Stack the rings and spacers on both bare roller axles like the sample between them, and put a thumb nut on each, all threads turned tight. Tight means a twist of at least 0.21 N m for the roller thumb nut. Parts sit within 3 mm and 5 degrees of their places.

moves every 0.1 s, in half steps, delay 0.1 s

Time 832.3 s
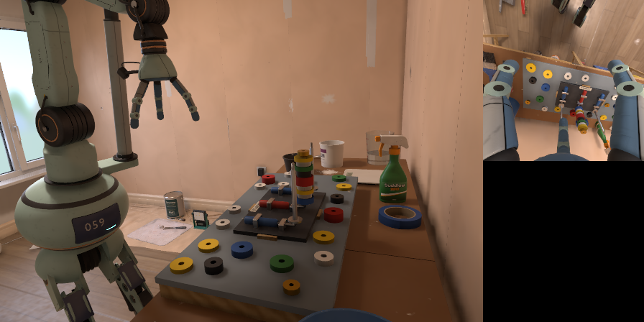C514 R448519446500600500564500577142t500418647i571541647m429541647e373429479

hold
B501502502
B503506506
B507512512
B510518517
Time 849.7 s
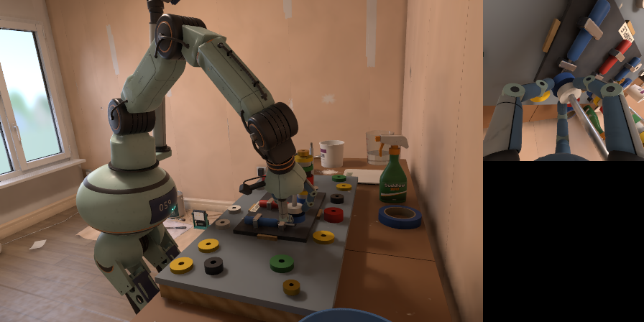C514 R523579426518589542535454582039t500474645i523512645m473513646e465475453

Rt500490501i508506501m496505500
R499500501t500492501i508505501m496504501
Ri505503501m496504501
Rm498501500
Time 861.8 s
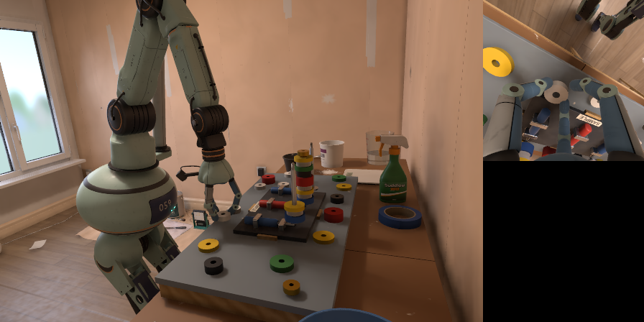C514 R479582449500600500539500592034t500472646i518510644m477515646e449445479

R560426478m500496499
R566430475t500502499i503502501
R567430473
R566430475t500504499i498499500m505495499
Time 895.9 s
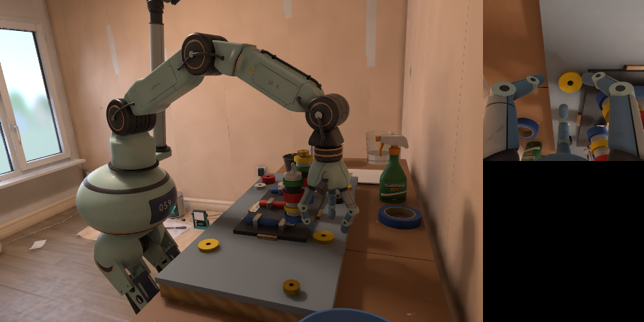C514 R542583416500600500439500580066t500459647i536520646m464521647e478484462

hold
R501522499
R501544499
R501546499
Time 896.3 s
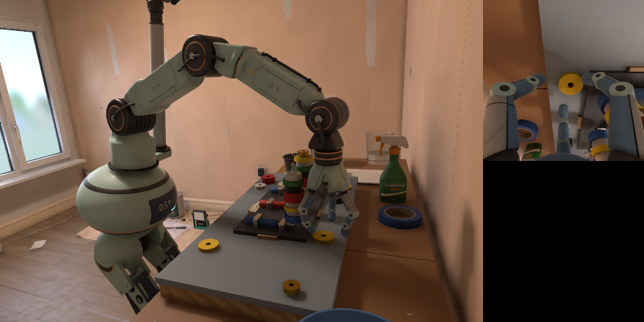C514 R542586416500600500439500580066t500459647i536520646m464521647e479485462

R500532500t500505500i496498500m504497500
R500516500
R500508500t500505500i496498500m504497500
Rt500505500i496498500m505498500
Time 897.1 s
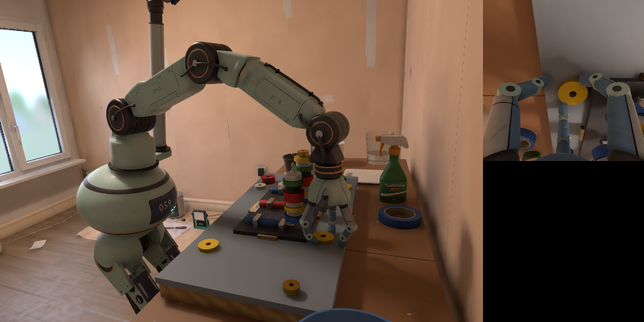C514 R542592416500600500439500580052t500468646i532518646m471516646e480490461

Rt500505499i491495498m507496498
Rt500497501i497499500m500502501
R503494500500502500500i496499500
R503476500500508500500m500503501
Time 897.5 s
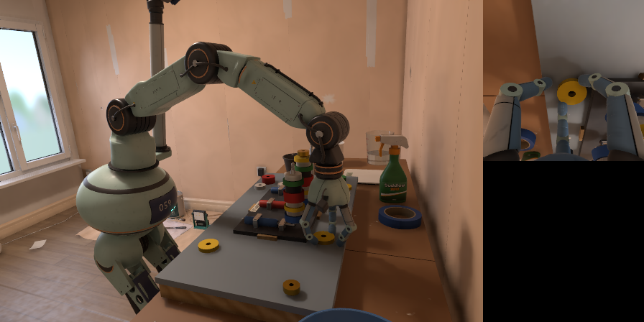C514 R542592416500600500440500580050t500470646i531517646m471515646e480490461

R500452500500516500500i496499500m501502500
R499428499500524500500i496499500m502501500
R500408500500530500500i496499500
R500402500500534500500m504500500
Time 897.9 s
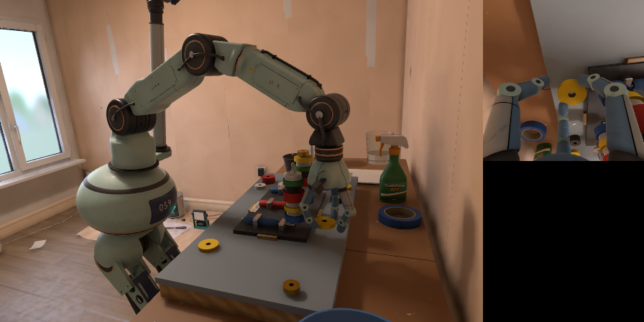C514 R542577416500600500454500589052t500467647i529516647m469518647e478482463

R501402499500534500500m504500499
R501404499501532501500i496500499m505499499
R496406501501532501500
R489412506500534500500m505499499
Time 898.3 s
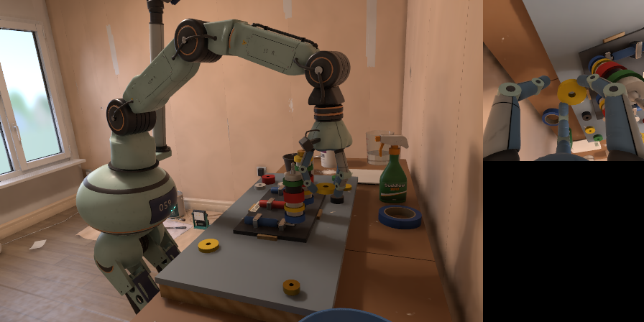C514 R542556416500600500478500598051t500467647i529516647m470518647e474474465

R473424513500534500500i495499499m505498498
R449440523501534501500m506498498
R431456531501532501500
R427472532501532501500m506499499
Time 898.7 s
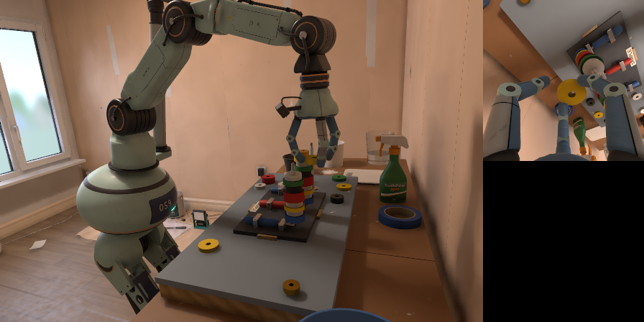C514 R534543420500600500501500600051t500467647i529516647m470516647e468464469

R440488528501530501500
R465508516501522501500i494500498
R485518507501516501500m507499498
R496512501
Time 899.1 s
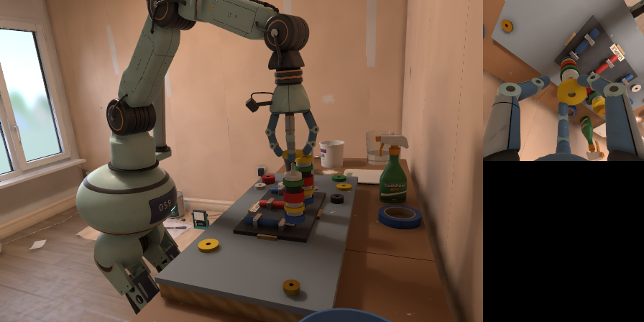C514 R523543425500600501521499598051t500467647i529517647m470516647e459452474

hold
Ri493499499m507499499
hold
R500506500i492499498
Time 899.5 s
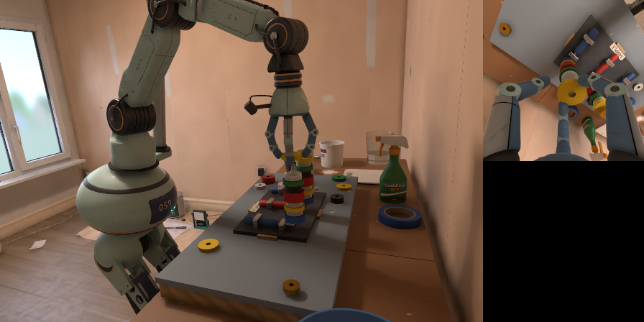C514 R523543425500600501522499598051t500467647i530517647m471516647e459453474

R500518503
R500530503m508499498
R501540501
R500538500i492498498
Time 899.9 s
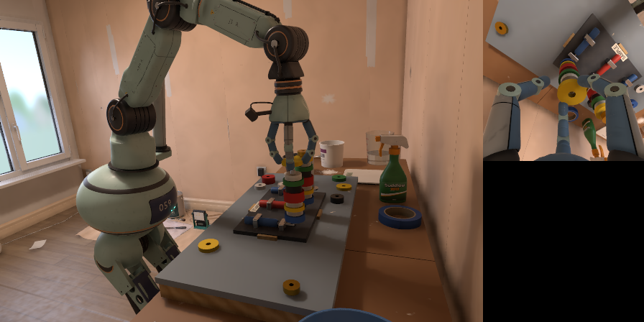C514 R523549425500600501522499598050t500467647i529517647m471516647e460454474

R500522500
R500508500t500490500i501503499m500505499
R499504501i502504499m498506499
R500504500t500493500i503505499m497506499
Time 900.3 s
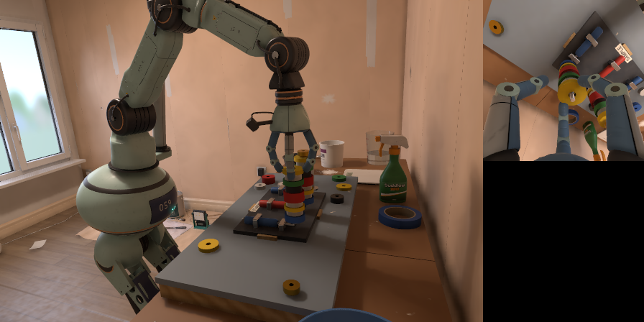C514 R523552425500600501522499598059t500460647i530519646m469520646e461455473

R500502500i504504500m497504500
Ri505502501m496501500
Ri504500501m496499501
hold
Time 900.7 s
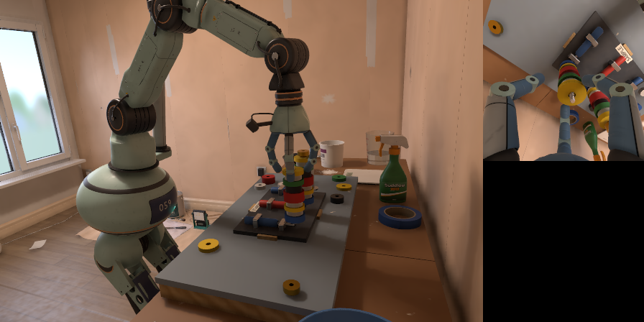C514 R523553425500600501522499598066t500458647i534522646m466523646e461455473

R500492500500502500500
R500472500500506500500
R503456508500510500500t500501500i500499500m501499500
R509448531499516501500
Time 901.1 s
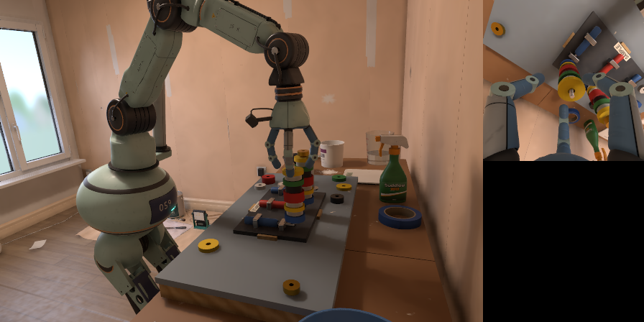C514 R523549425500600501525499597068t500458647i536521647m464522647e460454473

R517456558499520501500
R523476586500520500500
R527494601500520500500
R530500610500522500500
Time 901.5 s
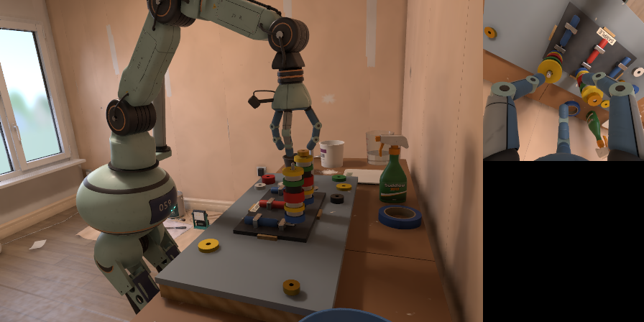C514 R528541443500600500540500592066t500459647i536520647m464521647e458448483

R530500610503522500500
R530500610503522500500
R530502607500520500500
R529500608500520500500
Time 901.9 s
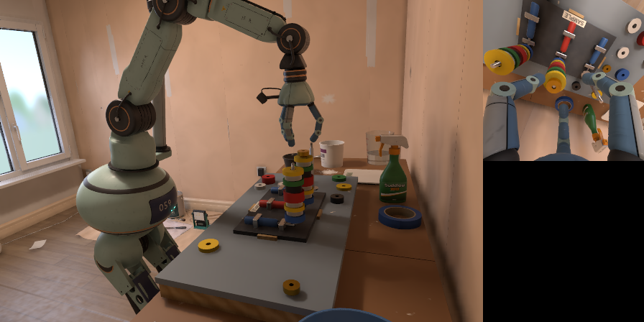C514 R535542466500600499555500584066t500459647i536520647m464521647e459446492

R529500608503522500500
R530500610503522500500
R530502607500522500500
R529502608500522500500
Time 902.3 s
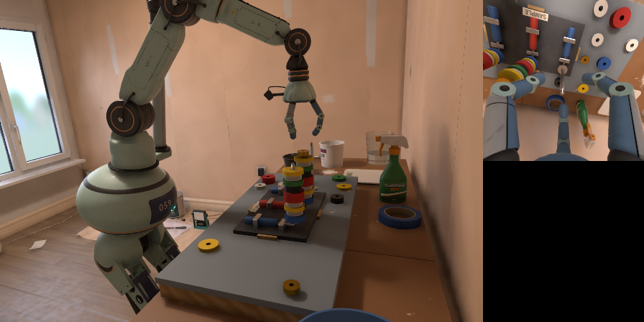C514 R541542490500600499568501574066t500459647i536520647m464521647e462447500

R529502608501520499500
R530500607503520500500
R529502606503522500500
R529508603501522499500
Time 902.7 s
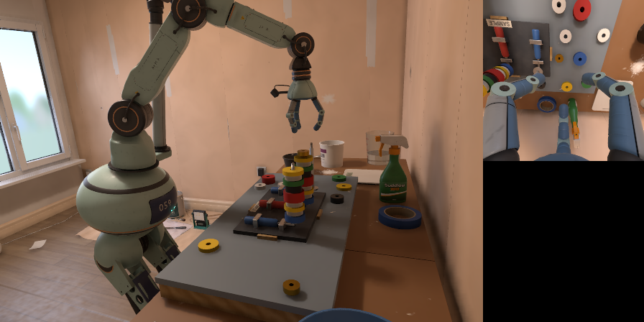C514 R547542510500600500577500563066t500459647i536520647m464521647e465449506

R524522587501520499500
R515552556500520500500
R506582528500522500500
R502602510503522500500
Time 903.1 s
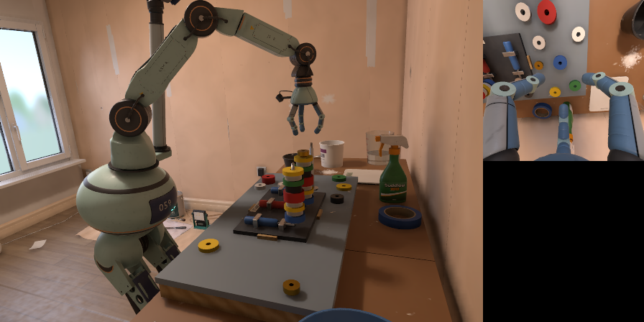C514 R551553527500600499588500548066t500459647i536520647m464521647e473456514

R499610501501522499500
R499610499500520500500
R499600499500518500500
R500576500501516499500
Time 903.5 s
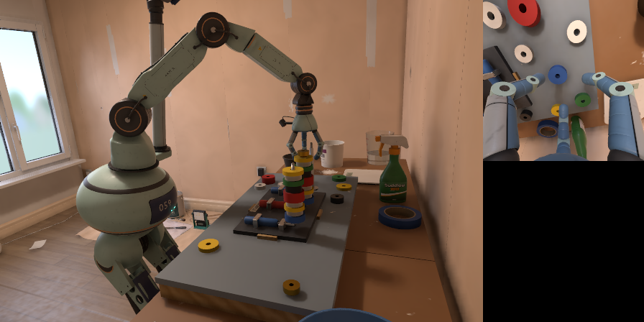C514 R551574527499600500593501536066t500459647i536520647m464521647e479463515

R500550500501510499500
R500522500
hold
hold
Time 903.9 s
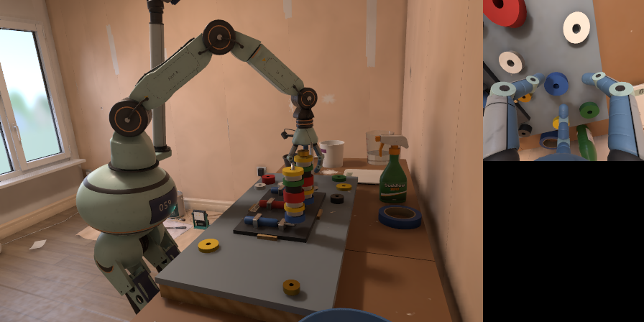C514 R551583527500600500595500530066t500459647i536520647m464521647e483468515

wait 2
R501520499
R506540497
R506542497
R503530500t500505500i496498500m504497500
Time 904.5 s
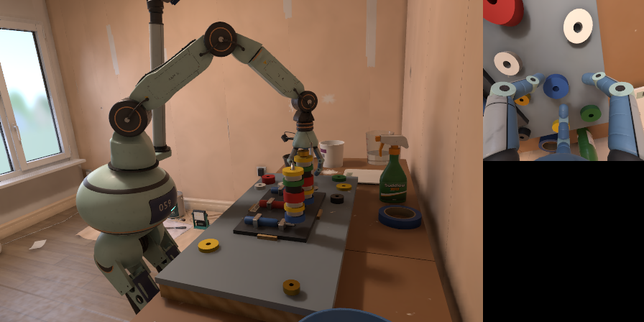C514 R552587527500600500595500530066t500459647i536520647m464521647e485471515

R500518500
Rt500505500i496498500m505497500
R500502500t500501500i499499500m501499500
Rt500504499i495497499m505497499
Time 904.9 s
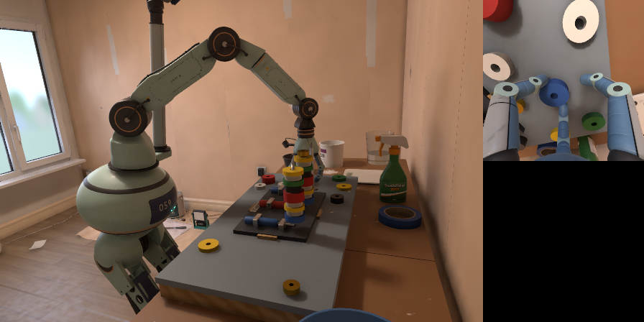C514 R552591527500600500595500530058t500464647i532519647m468519647e487474516

Rt500507498i491495498m509494497
hold
Rt500508498i494497498
Rt500508498m506493498
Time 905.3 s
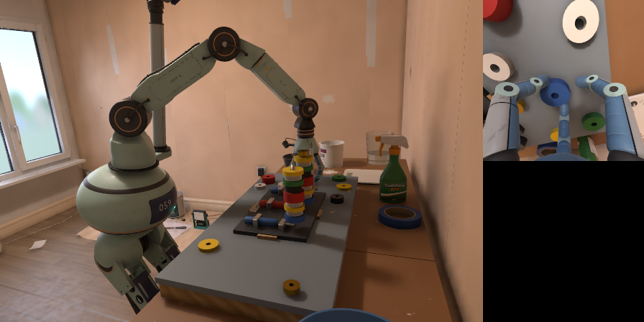C514 R552591527500600500595500530049t500465646i525514645m472519646e487474516

R500496500m505492498
R500480497500502500500t500507499
R500458494500504500500t500506499i501500501m504492499
R498434479500506500500m503492499
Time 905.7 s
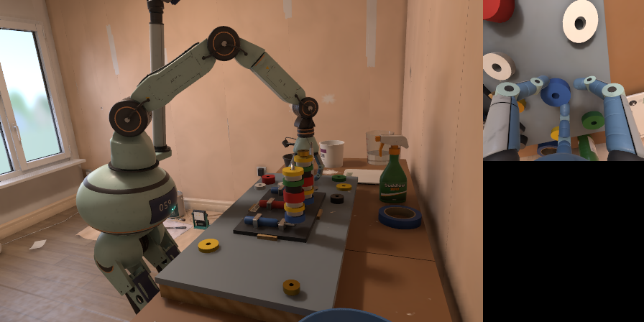C514 R552590527500600500595500530046t500466646i523513644m472519646e486472515

R498416462500506500500t500504499i502501501m502493499
R496408449500506500500t500503499i503502501m501494499
R495410442499506501500i504502501m501495499
R496410438499506501500t500502500i503502501m501496500
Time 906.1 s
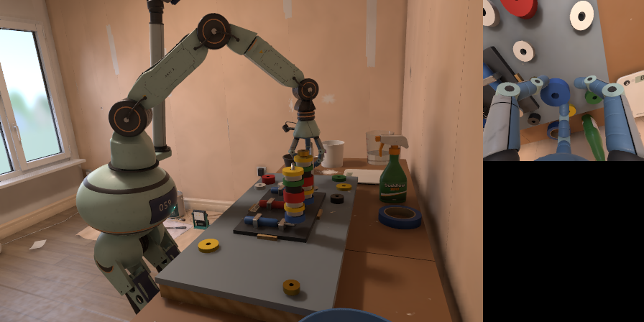C514 R551570518501600500597499525050t500466647i525514645m470518646e477461510

R498410439500506500500t500504499i501501500m503495499
R496410438500506500500t500506498i498499499m506494498
R495412439499508501500
R496412441499508501500i498499499
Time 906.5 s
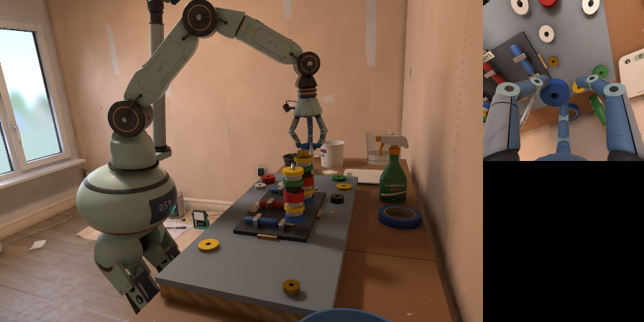C514 R550551504501600500598499520050t500466646i526515645m470518647e470453504

R498412439500506500500t500506499i498499500m506492498
R496414438500506500500i497499500m507492498
R496422443499506501500i498499500
R498448459499506501500i500499500m505493498
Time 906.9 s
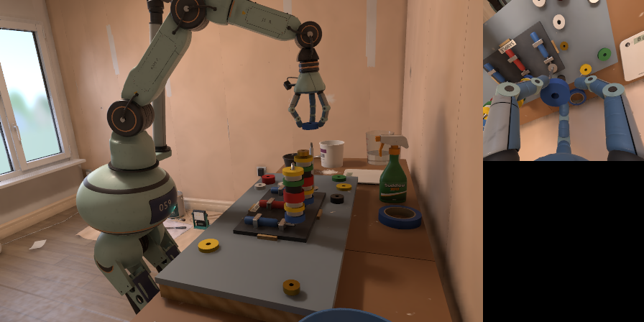C514 R549532491501600500599499515048t500466647i523514645m471518646e465449500

R498476476t500504499i502501501m502494499
R500492489i504502501m501495499
Rt500503500m501496500
Ri503502501m501497500
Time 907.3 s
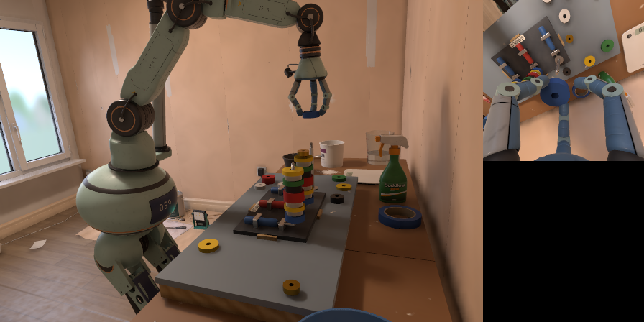C514 R549526486500600500599500513050t500466647i526515646m470518647e465449499

Rt500502499
Rt500502499i502501500
Ri502501500m502497499
Ri501500500m503497499
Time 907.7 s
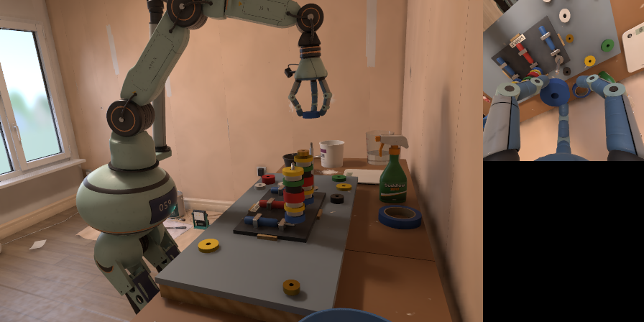C514 R549527486500600500599500513052t500465647i528516646m469518647e465449499

R499502501t500505499i497498499m506495498
Rt500507498i494497498m508493497
hold
Ri497499499m505493498
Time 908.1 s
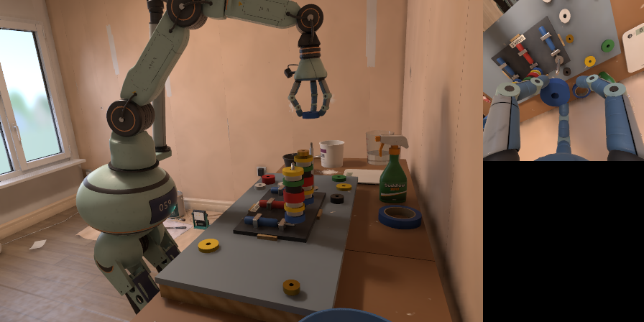C514 R549527487500600500599500513048t500466646i525514645m471518646e464449499

Rt500504499i501501501m503494499
R500516497t500503499i503502501m502494499
R497544494i503502501m501495499
R496564493t500503500i503501501m501496500
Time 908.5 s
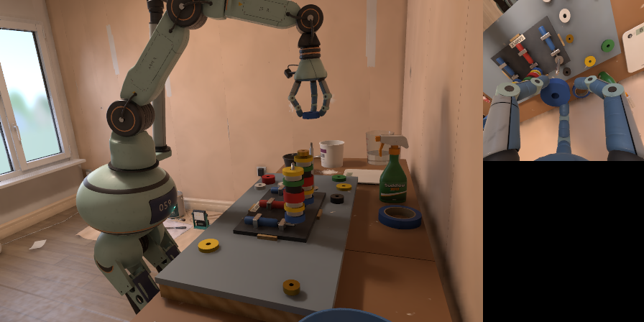C514 R549528486500600500599500513049t500466646i525514645m471518646e465449499

R497570497t500505499i500499500m503494499
R500562500t500507499i497498499m507493498
R500548500t500506499m506493498
R500542500t500504499i499500500m505494499
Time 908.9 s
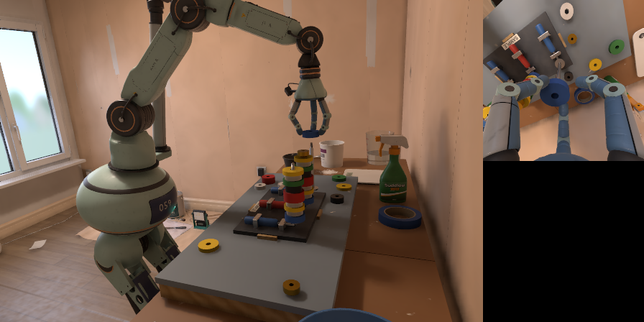C514 R548542486500600500599500513050t500466647i526515645m470518647e467452498

R499548501t500503499i502501501m503495499
R499556501492500503500i503502501m502496499
R501554504479500507500t500502499i503502501m501497499
R502556507468500513500i503502500
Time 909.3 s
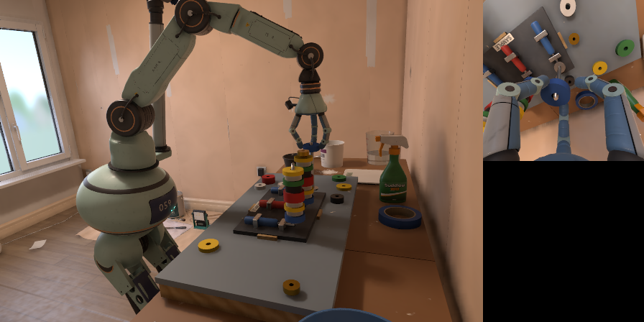C514 R548554486498600495599502513050t500466647i526515646m470519647e473456499

R500558506461500518500
R500560506458500518500t500503500i499500500m504495499
R500560506459500516500t500505499i495497499m508492498
R500562503469500512500t500506498i494496498m509492497
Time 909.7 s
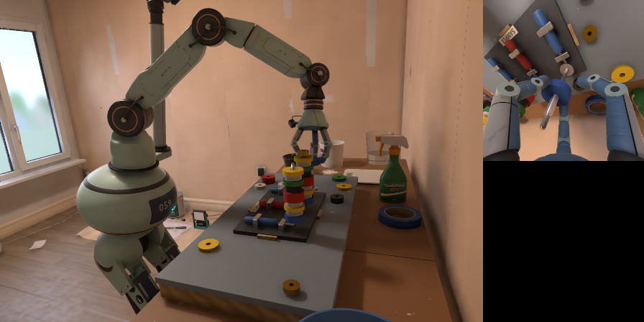C514 R548565486488595471598516511052t500467646i528516646m469519647e480464505

R499564501t500504499i496498499m507493498
R497562500496500501500t500503499i501500500m505494498
R497552500t500502500i503502501m504495499
R499536501t500501500i501501501m502497500
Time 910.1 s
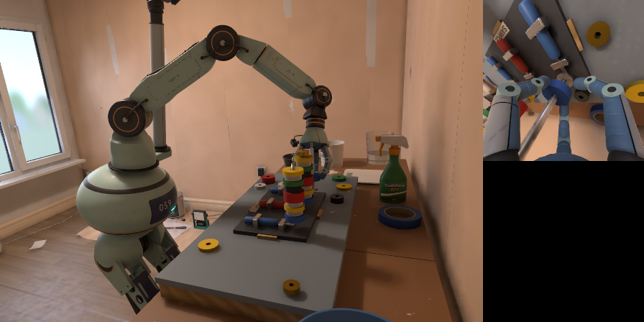C514 R548580486483589458597523508048t500468646i524514645m470519646e488476509

R497520500t500501500i499499500m500499500
Rt500498500i500500499m498501500
Rt500496500i503501500m497501500
R500500500t500491500i509505501m494503500
